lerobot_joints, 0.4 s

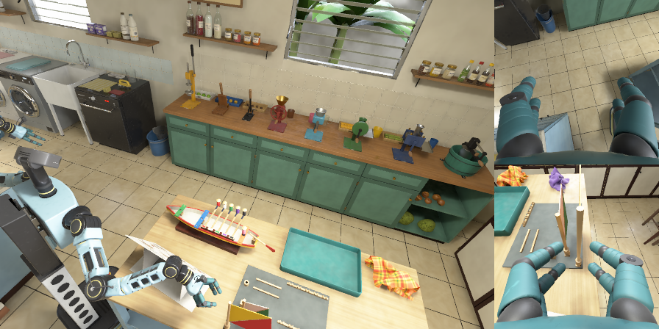R joints -47 54 79 88 -145 66 -57, 221 -851 258, 23 -78 -58, -96 -29 0, 36, tips 19 -26 131, 19 26 131, -19 26 131, -19 -26 131. L joints 99 132 -57 104 -75 93 -111, 231 612 396, 62 10 -78, 7 -99 -7, 112, tips 19 66 131, 19 -66 131, -19 -66 131, -19 66 131. Torso joints 701. Base. Camera -142 -1166 1358, 67 41 -62, 58 -81 8
{"right_j1.pos": -47.2, "right_j2.pos": 53.7, "right_j3.pos": 79.1, "right_j4.pos": 88.4, "right_j5.pos": -145.1, "right_j6.pos": 66.0, "right_j7.pos": -57.1, "right_grip.pos": 32, "right_thumb_x.pos": 18.7, "right_thumb_y.pos": -25.9, "right_thumb_z.pos": 130.6, "right_index_x.pos": 18.6, "right_index_y.pos": 26.3, "right_index_z.pos": 131.1, "right_middle_x.pos": -18.6, "right_middle_y.pos": 25.8, "right_middle_z.pos": 131.0, "right_ring_x.pos": -18.6, "right_ring_y.pos": -25.5, "right_ring_z.pos": 130.8, "left_j1.pos": 99.4, "left_j2.pos": 131.6, "left_j3.pos": -56.8, "left_j4.pos": 103.9, "left_j5.pos": -74.7, "left_j6.pos": 93.1, "left_j7.pos": -110.8, "left_grip.pos": 100, "left_thumb_x.pos": 18.6, "left_thumb_y.pos": 66.1, "left_thumb_z.pos": 131.0, "left_index_x.pos": 18.6, "left_index_y.pos": -66.1, "left_index_z.pos": 131.0, "left_middle_x.pos": -18.6, "left_middle_y.pos": -66.1, "left_middle_z.pos": 131.0, "left_ring_x.pos": -18.6, "left_ring_y.pos": 66.1, "left_ring_z.pos": 131.0, "t1.pos": 701.2, "forward.pos": 0.0, "left.pos": 0.0, "turn_left.pos": 0.0}

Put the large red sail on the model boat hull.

{"right_j1.pos": -46.1, "right_j2.pos": 56.0, "right_j3.pos": 75.2, "right_j4.pos": 82.1, "right_j5.pos": -146.8, "right_j6.pos": 61.3, "right_j7.pos": -55.1, "right_grip.pos": 32, "right_thumb_x.pos": 18.1, "right_thumb_y.pos": -26.6, "right_thumb_z.pos": 130.7, "right_index_x.pos": 18.6, "right_index_y.pos": 26.2, "right_index_z.pos": 131.1, "right_middle_x.pos": -18.6, "right_middle_y.pos": 25.6, "right_middle_z.pos": 131.3, "right_ring_x.pos": -18.6, "right_ring_y.pos": -25.1, "right_ring_z.pos": 131.2, "left_j1.pos": 99.4, "left_j2.pos": 131.6, "left_j3.pos": -56.7, "left_j4.pos": 104.0, "left_j5.pos": -74.7, "left_j6.pos": 93.1, "left_j7.pos": -110.8, "left_grip.pos": 100, "left_thumb_x.pos": 18.6, "left_thumb_y.pos": 66.1, "left_thumb_z.pos": 131.0, "left_index_x.pos": 18.6, "left_index_y.pos": -66.1, "left_index_z.pos": 131.0, "left_middle_x.pos": -18.6, "left_middle_y.pos": -66.1, "left_middle_z.pos": 131.0, "left_ring_x.pos": -18.6, "left_ring_y.pos": 66.2, "left_ring_z.pos": 131.0, "t1.pos": 701.2, "forward.pos": 0.0, "left.pos": -0.1, "turn_left.pos": 0.0}
